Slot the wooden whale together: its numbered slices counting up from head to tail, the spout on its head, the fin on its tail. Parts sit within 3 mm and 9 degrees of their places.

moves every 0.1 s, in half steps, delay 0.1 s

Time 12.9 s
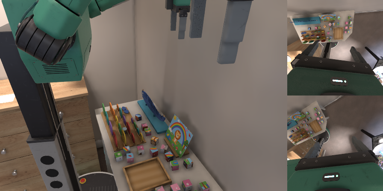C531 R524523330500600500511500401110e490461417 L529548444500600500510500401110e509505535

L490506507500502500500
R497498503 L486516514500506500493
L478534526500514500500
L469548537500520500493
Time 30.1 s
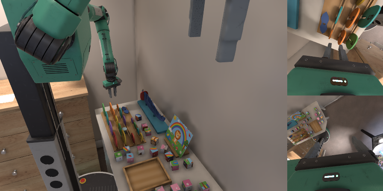C531 R524522331500600500511500401110e490461417 L442687562500600499416500446025e424558617

L467528485500528500500
L483526492500520500500
L493520496500512500500
L497510497
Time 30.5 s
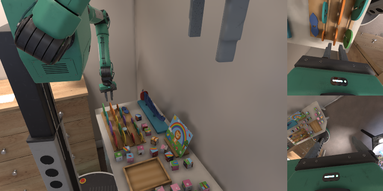C531 R524522331500600500511500401110e490461417 L437693560500600499407500463025e426563616

hold
hold
hold
L500506500
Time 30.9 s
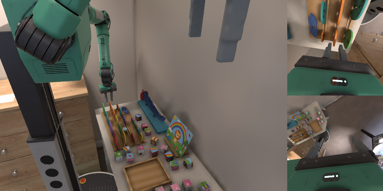C531 R524522331500600500511500401110e490461417 L436694560500600499407500464025e426564616

L501514501
L501522501
L501526501
L500524500503500500500
